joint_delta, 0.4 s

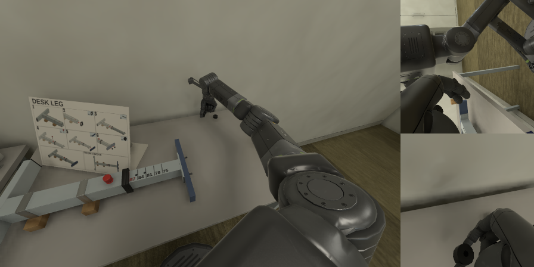R joints 67 44 -48 50 49 -84 66, 596 -482 73, -5 36 -93, 40 -85 -36, 12, tips 15 28 124, 16 68 125, 6 44 64, -10 41 57, -21 40 52. L joints -49 60 60 111 -46 104 31, 216 391 174, 49 -57 -66, 77 64 1, 81, tips 15 2 124, 23 -94 125, 6 -95 125, -10 -41 66, -22 -40 59. Torso joints 285. Base. Head -37 42. Camera 80 -50 579, 56 -45 -70, -61 -79 3

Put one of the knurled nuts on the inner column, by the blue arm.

R450521580538621426563488t501510498i501490497m500501499r499501499l500500500 L500500500500500500500501t500501500i500499500m500499500r500500500l500500499 B500500500
